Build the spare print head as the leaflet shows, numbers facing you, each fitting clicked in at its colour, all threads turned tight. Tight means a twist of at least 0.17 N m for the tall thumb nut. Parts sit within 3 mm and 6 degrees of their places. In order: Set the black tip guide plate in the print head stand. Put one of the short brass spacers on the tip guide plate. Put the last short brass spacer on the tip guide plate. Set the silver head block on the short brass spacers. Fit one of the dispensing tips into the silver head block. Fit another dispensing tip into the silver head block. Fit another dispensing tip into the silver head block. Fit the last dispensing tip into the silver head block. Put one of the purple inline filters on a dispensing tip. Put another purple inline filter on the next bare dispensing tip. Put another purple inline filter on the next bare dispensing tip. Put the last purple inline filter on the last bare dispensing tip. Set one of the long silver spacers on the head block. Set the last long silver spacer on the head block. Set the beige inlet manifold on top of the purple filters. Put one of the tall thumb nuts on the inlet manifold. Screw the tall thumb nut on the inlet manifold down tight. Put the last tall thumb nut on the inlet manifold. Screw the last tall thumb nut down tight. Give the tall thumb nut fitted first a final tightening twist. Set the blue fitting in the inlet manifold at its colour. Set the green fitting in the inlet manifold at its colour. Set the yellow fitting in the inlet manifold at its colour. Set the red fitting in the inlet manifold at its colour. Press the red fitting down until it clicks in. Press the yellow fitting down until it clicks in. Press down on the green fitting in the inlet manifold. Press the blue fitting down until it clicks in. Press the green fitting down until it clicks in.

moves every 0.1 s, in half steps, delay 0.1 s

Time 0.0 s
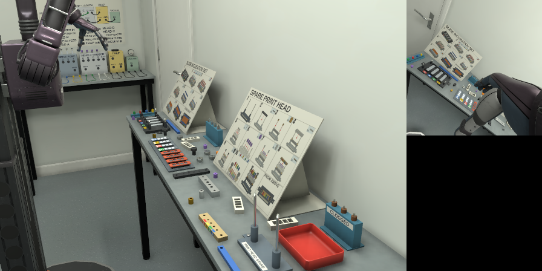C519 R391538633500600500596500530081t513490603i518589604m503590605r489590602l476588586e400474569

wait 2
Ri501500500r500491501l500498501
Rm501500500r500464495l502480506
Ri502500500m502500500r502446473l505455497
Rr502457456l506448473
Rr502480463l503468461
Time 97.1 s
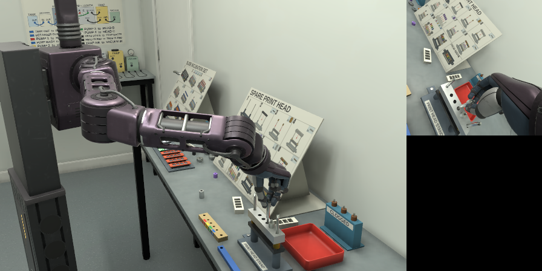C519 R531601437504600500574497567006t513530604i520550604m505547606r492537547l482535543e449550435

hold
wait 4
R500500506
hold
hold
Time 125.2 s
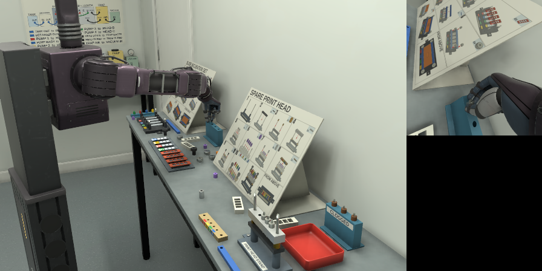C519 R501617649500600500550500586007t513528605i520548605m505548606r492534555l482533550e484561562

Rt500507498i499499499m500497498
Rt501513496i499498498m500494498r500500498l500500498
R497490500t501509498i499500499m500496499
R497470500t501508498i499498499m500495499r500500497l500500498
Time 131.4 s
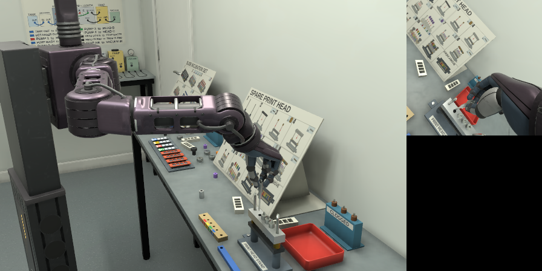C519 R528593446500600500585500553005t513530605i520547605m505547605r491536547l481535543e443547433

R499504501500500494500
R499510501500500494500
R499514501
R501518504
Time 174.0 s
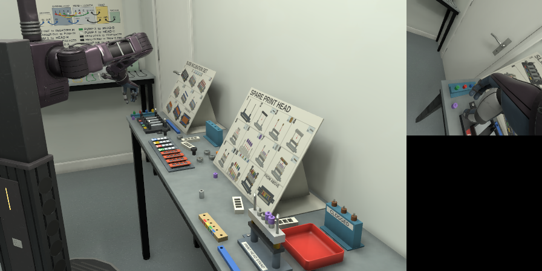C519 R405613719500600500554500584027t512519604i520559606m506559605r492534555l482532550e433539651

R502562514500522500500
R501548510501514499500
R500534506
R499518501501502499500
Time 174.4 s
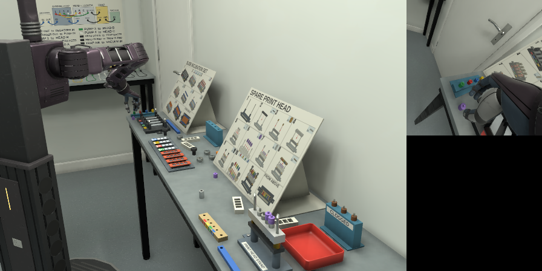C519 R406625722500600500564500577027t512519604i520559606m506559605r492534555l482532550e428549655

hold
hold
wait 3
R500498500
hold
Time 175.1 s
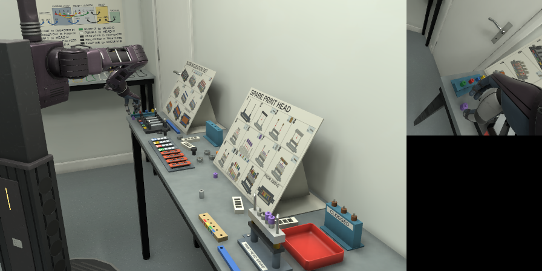C519 R406626722500600500565500576027t512519604i520559606m506559605r492534555l482532550e427551655

hold
hold
R497514497
R497530497
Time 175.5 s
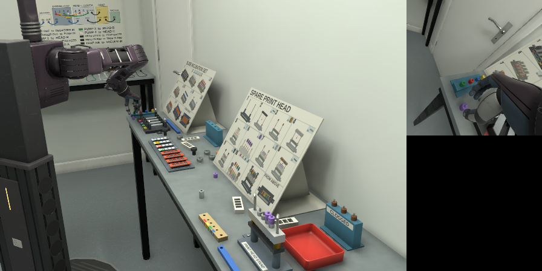C519 R406626723500600500565500576027t512519604i520559606m506559605r492534555l482532550e427551655

R497536497e499538496
R499530499e500538494
R500518497
R499508499500500500500
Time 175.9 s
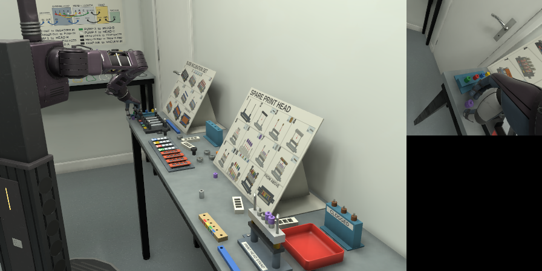C519 R407633722500600500565500576027t512519604i520559606m506559605r492534555l482532550e427557655

hold
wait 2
Rt500505500i500494500m500495500
hold
Rt500505500i500494500m500495500
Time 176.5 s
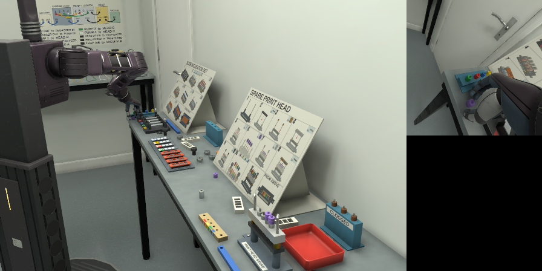C519 R407633722500600500565500576025t512520604i520558606m506558605r492534555l482532550e427558655

Rt500504500i500494500m500495500
Rt500504500i500494500m500495500
Rt500504500i500494500m500495500
Rt500504500i500493500m500495500
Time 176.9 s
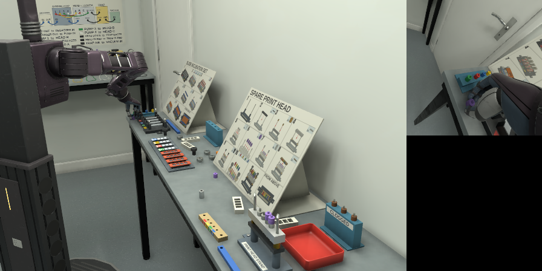C519 R407633722500600500565500576012t513526604i520550606m506552605r492534555l482532550e427558655

Rt500499500i500498499m500495500
Rt500503499i500497498m500499499
Rt501509497i499496498m499498498r500500499l501501499
Rt502515496i499495499m499497498r500500498l501500498
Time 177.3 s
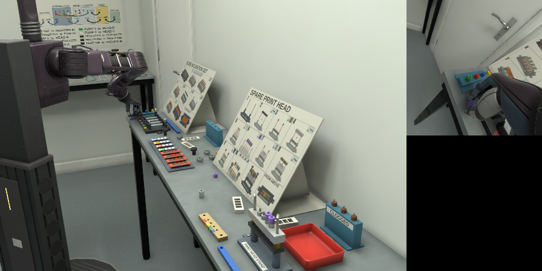C519 R407633722500600500565500576009t512525605i520546606m506548606r492534555l482532550e427558655

Rt502513496i499495498
R497488497t501511497i498494498m500495498r500500498l501500498
R500470497t501509497i498493497m500494497r500500498l501500498
R509444492500498500500r500500498
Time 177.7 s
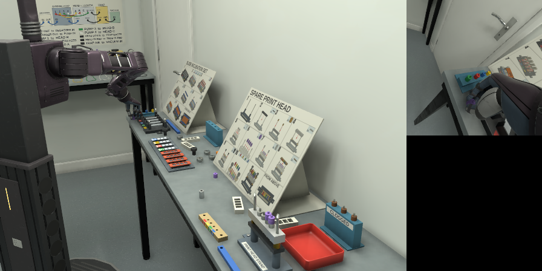C519 R407633722500600500565500576006t512529604i520546606m505549605r492534553l483532548e427558655

R525424483500494500500r500500498l500500498
R541410473500490500500
R551402467500486500500t502511497i499495498m500495498r499500498l500500498
R557400464499482501500e564426439
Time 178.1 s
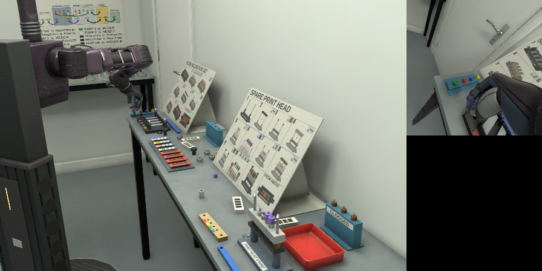C519 R411620719500600500562500579006t512528604i520545605m505548605r492534551l483533545e434549650

R560400462499478501500r500500498l500501499e560426432
R560400462499478499500
R560400462499478499500
R560402462500480500500
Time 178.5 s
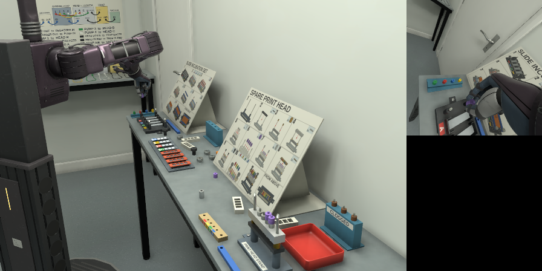C519 R423601712500600500551500586006t512529604i520546605m505548605r492534549l482533544e446536637

R560406462500480500500i498494498r500501499l500501499
R555410463500482500500e529464428
R548422467500486500500e520468439
R539436475500490500500
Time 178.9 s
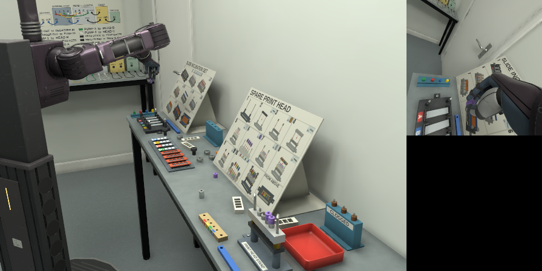C519 R435582705500600500539500592006t512529604i520546606m505548605r492535548l482534543e454528622

R531450480499492499500r499501499l500501500
R520466487
R507482493
hold
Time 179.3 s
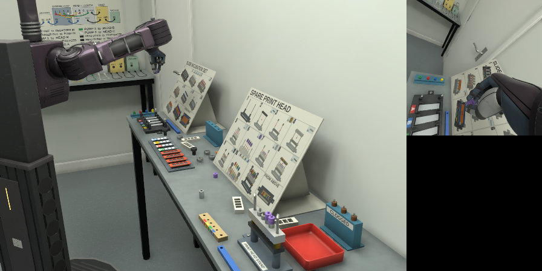C519 R442572701500600500533500594006t512529604i520546606m505548605r491536547l482535543e456524615

hold
R497500500
hold
hold
B500499498
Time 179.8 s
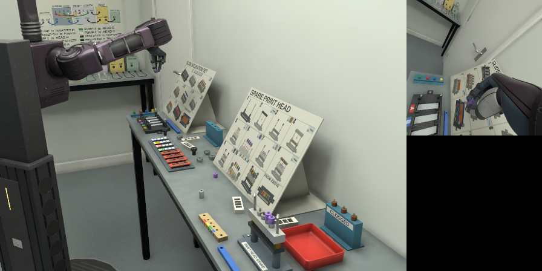C519 R442572701500600500533500594006t512529604i520546606m505548605r491536547l482535543e456524615

B499495491
B499489482
B498483473
B498477463
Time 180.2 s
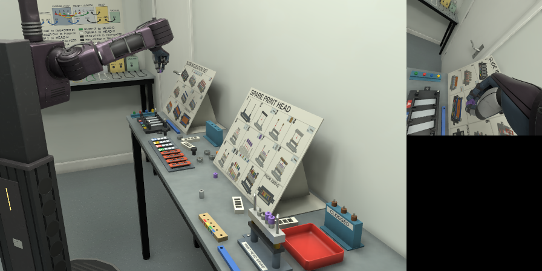C519 R448572696501600500537500593006t512529604i520546606m505548605r491536547l482535543e459524610

B497472454
B496467446
B495464440
B494460433
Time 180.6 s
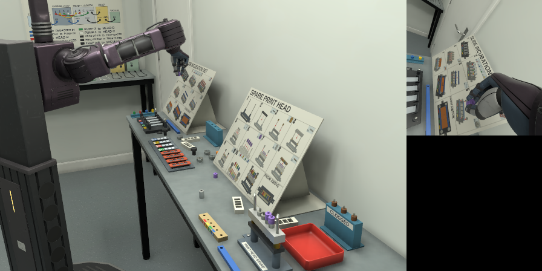C519 R473572673500600500550500587006t512529604i520546606m505548605r491536547l482535543e470524589

B493456427
B492454423
B492453421
B492451418
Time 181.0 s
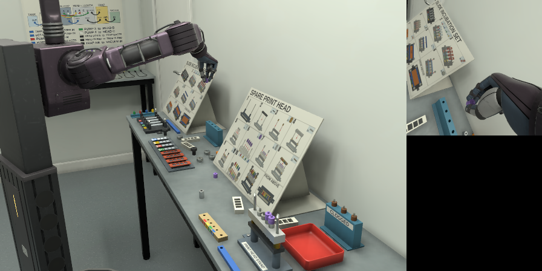C519 R503572631500600500567500574006t512529604i520546606m505548605r491536547l482535543e481524551

R494498503500500500500 B492450418
B492451419
R496498501 B492451419
B493453421
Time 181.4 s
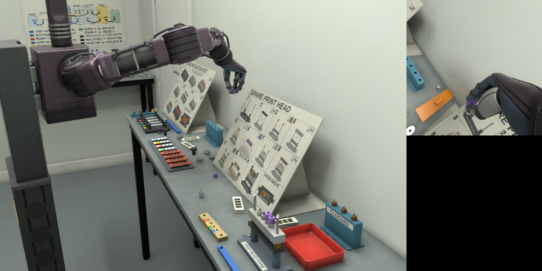C519 R525572578500600500583500555006t512529604i520546606m505548605r491536547l482535543e484524506

B493455424
B494458429
B494461436
B495465443
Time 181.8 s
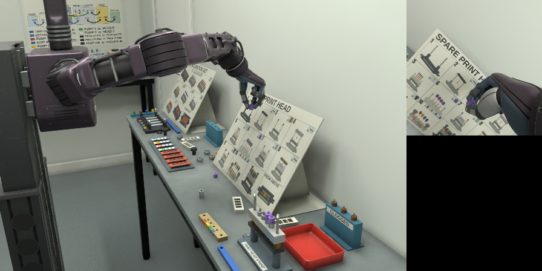C519 R532572526500600500593500536006t512529604i520546606m505548605r491536547l482535543e477524464

B496470450
B497475458
B498480466
B499485476
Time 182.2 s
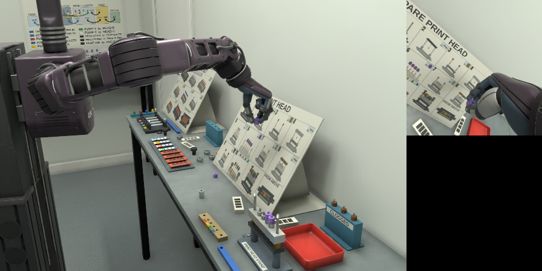C519 R531572493500600500598500522006t512529604i520546606m505548605r491536547l482535543e467524437

B499491485
hold
hold
hold
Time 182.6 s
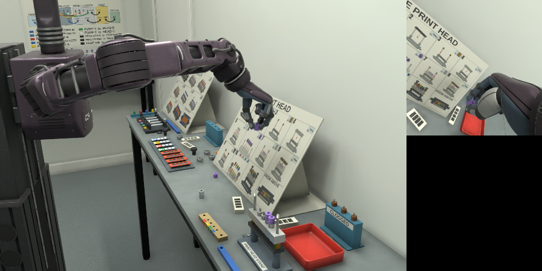C519 R530572484500600500598500518006t512529604i520546606m505548605r491536547l482535543e463524429

hold
hold
hold
hold
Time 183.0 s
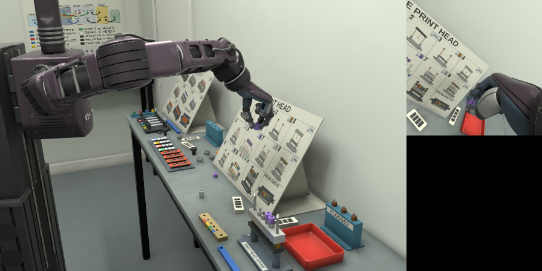C519 R530572484500600500598500518006t512529604i520546606m505548605r491536547l482535543e463524429

hold
R498508483500496500500
R497518462500492500500
R496530433500486500500
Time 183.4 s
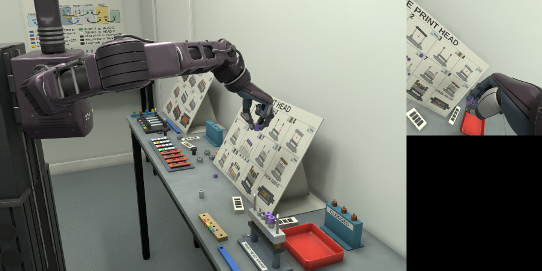C519 R530573482500600500598500520006t512529604i520546606m505548605r491536547l482535543e462525428

R495538418500482500500
R494546408500476500500
R496550404500472500500
R496552404499472499500e459536461
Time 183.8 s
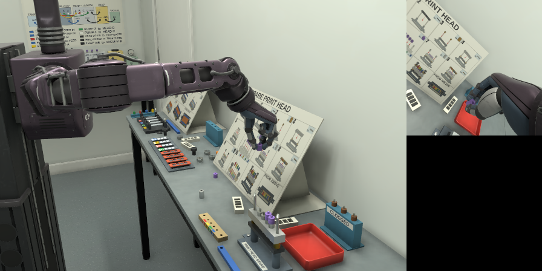C519 R530582464499600500594500535006t512529604i520546606m505548605r491536547l482535543e454534417

R497556405499472499500e463532469
R495558415499476499500
R498560426500480500500
R497558449500486500500
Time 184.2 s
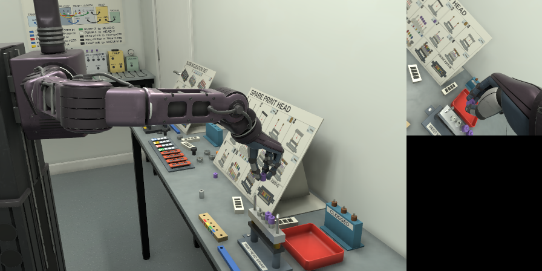C519 R530593446500600500587500550006t512529604i520546606m505548605r491536547l482535543e448540412

R499556469
R498546489
R499534499
R498518504
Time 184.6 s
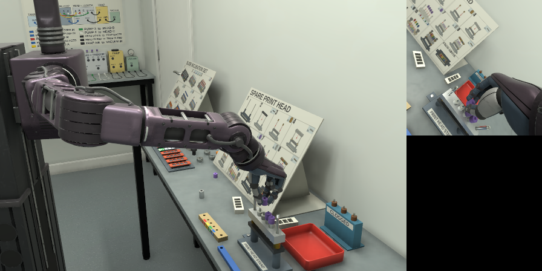C519 R530602442500600500585500552006t512529604i520546606m505548605r491536547l482535543e448544412

hold
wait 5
R498498504
hold
hold
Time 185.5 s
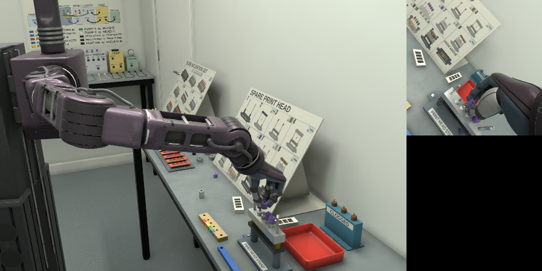C519 R530603442500600500585500552006t512529604i520546606m505548605r491536547l482535543e449545412

hold
R499500501497500497500
R497502503496500496500
R496506501495500494500
R497508503
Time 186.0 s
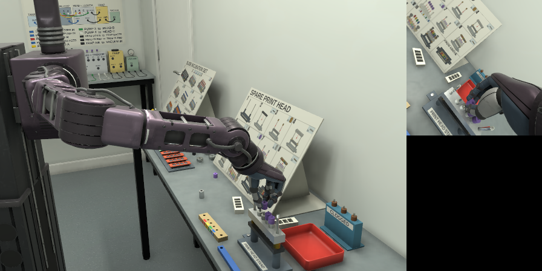C519 R530604442502600499585499552006t512529604i520546606m505548605r491536547l482535543e448545412

R499512501
R499514501
R499514501
R499512501
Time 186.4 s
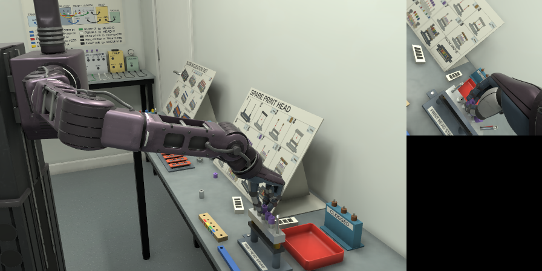C519 R530606442503600498585499552006t512529604i520546606m505548605r491536547l482535543e448545412

hold
R497502503
hold
hold
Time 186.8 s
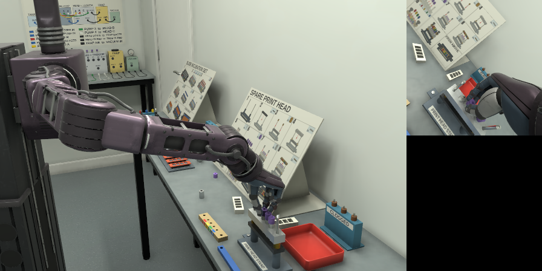C519 R530608442503600498585499552006t512529604i520546606m505548605r491536547l482535543e448546412

hold
Rt501505499i499497499m500497499
Rt500501500i500499500m500499500
Rt500498500i500502500m500502500
Rt500496500i500504500m500504500
Rt500490499i501513499m500511499r500500501l500500501
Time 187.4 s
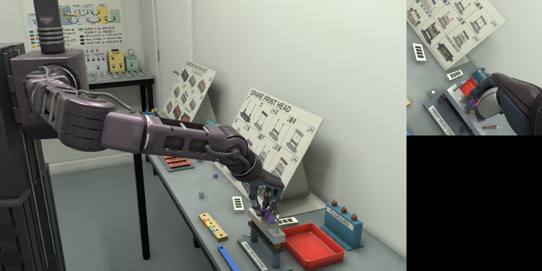C519 R530608442503600498585499552009t512527605i520547606m505550605r491536547l482535543e448546412

Rt501492500i500514499m500510500r500497503l500498504
Rt501496500i500509500m500506500r500498505l500499503
Ri499502500r500499503l501498504
Rt500501500r500500502l500500503
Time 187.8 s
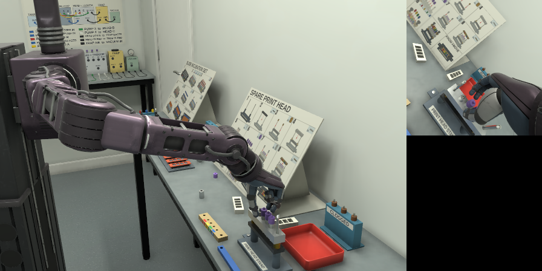C519 R530608442503600498585499552028t513519605i520560605m505559605r491534551l481534546e448546412

Rr500500502l500500501
Rl500500501
Rr500500502l501500501
R500488503
R500472503r500500502
R499454501l500500501
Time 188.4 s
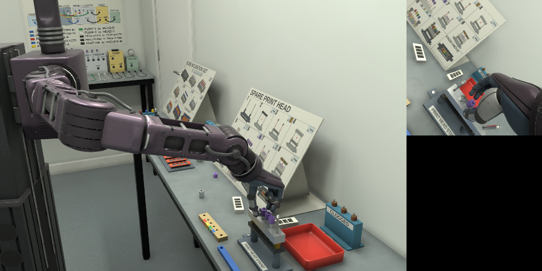C519 R530607442503600498585499552027t513520604i520559605m505559605r491534554l482533549e448546412

R497442503
R494442511499498501500e496476498
R492452527499496501500
R488466552500490500500l501499500
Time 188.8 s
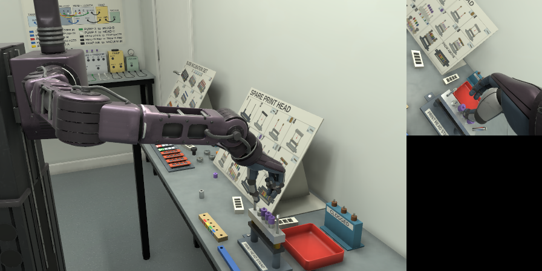C519 R530598443503600497585499553027t513520604i520559605m505559605r491534555l482533550e447543411

R482482579500480500500
R477492597500470500500
R474502608499464501500e530492521
R474508605500460503500
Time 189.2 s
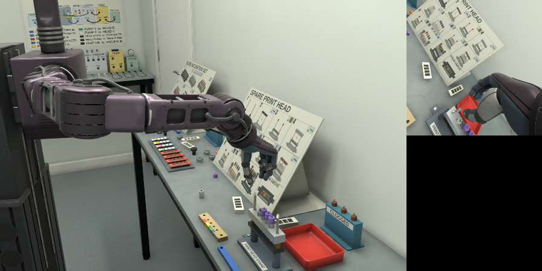C519 R526593458503600497576499565027t513520604i520559605m505559605r491533555l482533550e451540413

R476514601501458501500
R476518595501458501500
R478518591501458501500
R478518588500458500500
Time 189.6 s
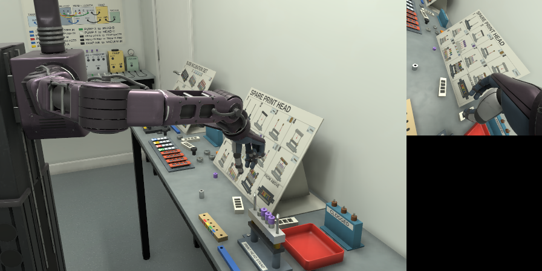C519 R522596475503600498558500581027t513520604i520559605m505559605r491533555l482533550e456541418

R479518587500458500500e542510540
R479520584501458501500e542512543
R479520581501460501500e543514547
R478522583501460501500e539516548
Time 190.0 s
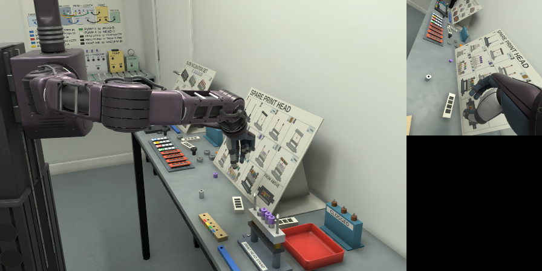C519 R518600491503600498533501594027t513520604i520559605m505559605r491533555l482533550e464542425

R479524581500460500500
R479524581499458501500
R479524581499458501500
R478528585501458501500
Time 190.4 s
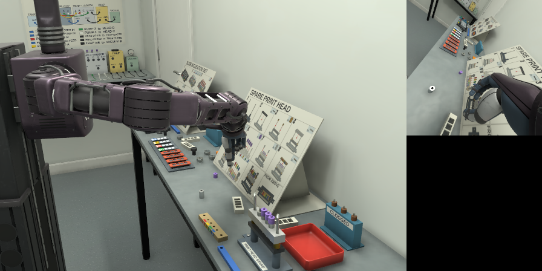C519 R514604507502600499506501600027t513520604i520559605m505559605r491533555l482533550e472546436

R478532588501460501500
R478536591500460500500e533530584
R479538593500460500500e530530592
R478542591500460500500e524536597
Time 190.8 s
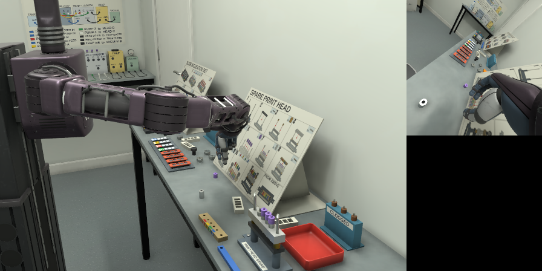C519 R510611524501600500479501598027t513520604i520559605m505559605r491533555l482533550e479552450

R478548591500464500500e516538597
R478550580500470500500
R483548564500478500500
R487542545500486500500
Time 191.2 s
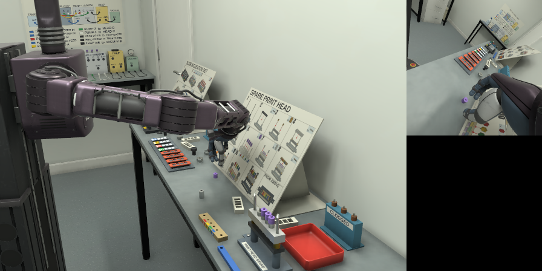C519 R506620541500600500455501590027t513520604i520559605m505559605r491533555l482533550e482559469

R493534525
R497522511
R497512503
hold
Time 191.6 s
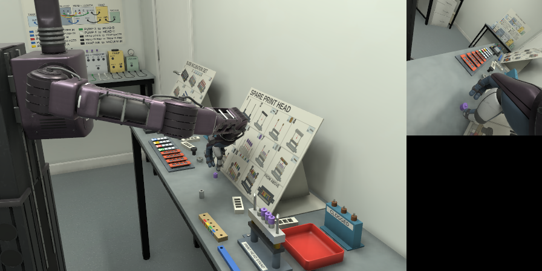C519 R505627547500600500450500587027t513520604i520559605m505559605r491533555l482533550e481565477

hold
R499498501
R499500501
R500512503
R503526503500502500500
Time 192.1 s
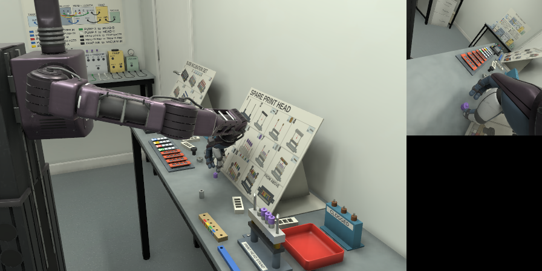C519 R505627547500600500450500587027t513520604i520559605m505559605r491533555l482533550e481565477

R501530501
R499526501
R499516501
hold
